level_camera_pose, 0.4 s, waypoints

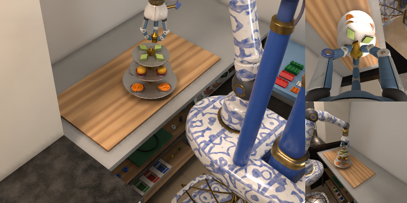R 42 922 1286, 0 100 0, -9 0 -100, 24, tips 0 -20 146, 18 10 146, -18 10 145. Base. Camera 1188, 3 71 71, 100 -4 0
R510730572500600500491500400024t500500500i500500500m500500500 B500500500

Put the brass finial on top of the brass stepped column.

R507730570500600500495500400010t500511495i485492492m514492493
